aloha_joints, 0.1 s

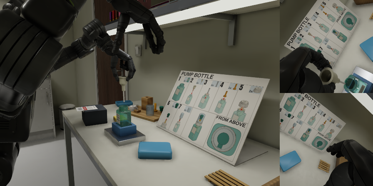R joints 156 68 -92 104 -79 103 -143, 394 -349 360, 0 0 -100, 100 0 0, 96, tips 15 -12 123, 21 106 124, 4 106 125, -13 107 122, -28 104 102. L joints 126 13 -80 101 83 -84 67, 447 -81 250, 4 -1 -100, -91 41 -4, 24, tips 15 -26 124, 24 -65 125, 6 -65 125, -10 -42 56, -22 -42 51. Torso joints 183. Base. Camera 175 -870 347, 39 90 -19, 92 -40 -1
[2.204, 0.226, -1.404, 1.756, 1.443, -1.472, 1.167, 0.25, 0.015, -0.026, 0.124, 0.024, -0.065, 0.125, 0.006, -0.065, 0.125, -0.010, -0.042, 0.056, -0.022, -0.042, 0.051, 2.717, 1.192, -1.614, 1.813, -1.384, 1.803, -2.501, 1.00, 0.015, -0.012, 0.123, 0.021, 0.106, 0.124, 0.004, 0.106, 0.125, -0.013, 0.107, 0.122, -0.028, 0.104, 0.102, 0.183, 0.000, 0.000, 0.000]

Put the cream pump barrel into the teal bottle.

[2.220, 0.212, -1.416, 1.765, 1.455, -1.451, 1.189, 0.10, 0.016, -0.036, 0.122, 0.023, -0.060, 0.123, 0.006, -0.061, 0.123, -0.010, -0.042, 0.056, -0.022, -0.042, 0.051, 2.719, 1.189, -1.612, 1.810, -1.382, 1.805, -2.500, 1.00, 0.015, -0.012, 0.123, 0.021, 0.106, 0.124, 0.004, 0.106, 0.125, -0.013, 0.107, 0.122, -0.028, 0.104, 0.102, 0.182, 0.000, 0.000, 0.000]
